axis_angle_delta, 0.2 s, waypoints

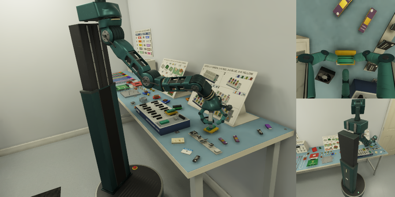R 636 -3 33, 0 0 -100, -78 -62 0, 46, tips 0 -31 137, 27 16 137, -27 16 137. Base. Camera 858 -895 509, -52 79 -32, 85 51 -11

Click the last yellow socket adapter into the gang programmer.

position: 0.0 0.0 -0.8; gripper: 4.6; thumb: 0.0 0.0 0.0; index: 0.0 0.0 0.0; middle: 0.0 0.0 0.0
